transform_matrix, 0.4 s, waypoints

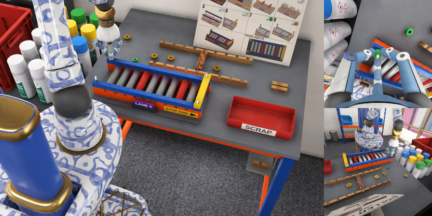R 469 100 92, -1 1 -100, 5 -100 -1, 14, tips 0 -16 146, 13 7 146, -13 7 146. Base. Camera -529 -518 1077, 61 25 -75, 36 -93 -1
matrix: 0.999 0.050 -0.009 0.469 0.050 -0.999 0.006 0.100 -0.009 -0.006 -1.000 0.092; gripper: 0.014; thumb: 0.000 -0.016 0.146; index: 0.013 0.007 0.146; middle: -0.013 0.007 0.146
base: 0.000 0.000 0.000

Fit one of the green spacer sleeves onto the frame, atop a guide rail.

matrix: 0.999 0.050 -0.008 0.469 0.050 -0.999 0.006 0.100 -0.008 -0.006 -1.000 0.083; gripper: 0.000; thumb: 0.000 -0.007 0.142; index: 0.005 0.000 0.141; middle: -0.004 -0.001 0.141
